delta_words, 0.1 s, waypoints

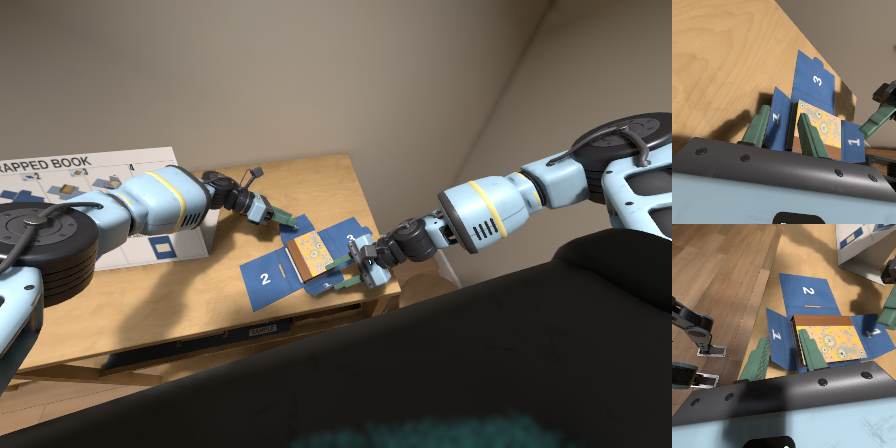R -1 512 234, -80 59 -12, -43 -42 80, 41. L -137 513 412, 76 64 9, 44 -40 -81, 40. Base. Camera 572, 0 79 61, 100 0 0

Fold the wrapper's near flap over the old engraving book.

R left 8 up 9 away 17 close 1 L right 8 up 8 near 16 tipaway 0 close 1 B500500500
